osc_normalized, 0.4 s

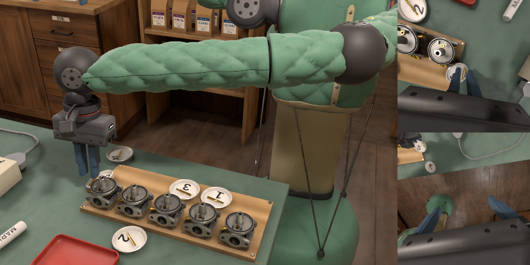R 516 -619 324, 0 0 -100, 0 -100 0, 110. L 765 -451 50, 12 0 -99, 0 -100 0, 15. Camera 1318 -60 553, -81 -23 -54, -27 96 0

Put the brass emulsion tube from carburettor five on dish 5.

[0.000, 0.000, 0.000, 0.000, 0.000, 0.000, -1.00, -0.075, 0.059, 0.484, 0.000, 0.084, 0.001, 0.73]
